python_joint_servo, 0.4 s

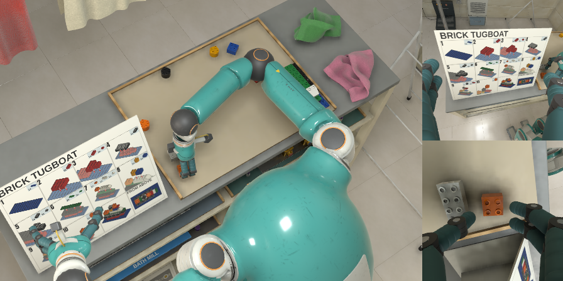R joints 108 36 -67 111 90 -96 -59, 386 22 63, 0 0 -100, -92 38 0, 42, tips 0 -30 146, 12 29 146, -12 29 146. L joints 134 147 -66 118 -47 77 -96, 328 426 379, 72 -37 -58, -38 -92 11, 126, tips 0 75 145, 12 -74 147, -12 -74 147. Torso joints 396. Base. Camera -225 591 1720, 32 -36 -87, -68 -73 5
right.servo_j([1.885, 0.620, -1.177, 1.945, 1.569, -1.670, -1.022])
right.gripper.move(0.042)
right.move_thumb(0.000, -0.030, 0.146)
right.move_index(0.012, 0.029, 0.146)
right.move_middle(-0.012, 0.029, 0.146)
left.servo_j([2.337, 2.566, -1.152, 2.065, -0.816, 1.349, -1.679])
left.gripper.move(0.126)
left.move_thumb(0.000, 0.075, 0.145)
left.move_index(0.012, -0.074, 0.147)
left.move_middle(-0.012, -0.074, 0.147)
torso.move(0.396)
base.move(0.000, 0.000, 0.000)

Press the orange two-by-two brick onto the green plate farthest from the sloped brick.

right.servo_j([1.860, 0.623, -1.194, 1.956, 1.540, -1.654, -1.030])
right.move_thumb(0.000, -0.030, 0.145)
right.move_index(0.012, 0.029, 0.147)
right.move_middle(-0.012, 0.030, 0.146)
